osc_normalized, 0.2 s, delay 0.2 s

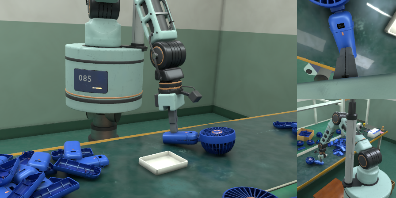R 478 397 773, 3 15 -99, 99 -17 0, 0. Camera 1339 515 1077, -95 -22 -22, -24 97 5

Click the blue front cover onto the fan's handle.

[-0.007, -0.013, -0.031, 0.000, 0.000, 0.000, 0.99]
